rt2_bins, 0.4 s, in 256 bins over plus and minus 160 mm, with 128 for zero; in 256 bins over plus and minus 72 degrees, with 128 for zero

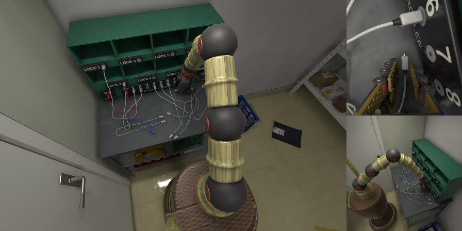R 727 -54 828, 24 14 -96, 95 -23 20, 23. Base. Camera 45 173 1694, 48 -13 -87, -26 -97 0

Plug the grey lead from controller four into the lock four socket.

0 128 128 128 128 128 128 255 128 128 128
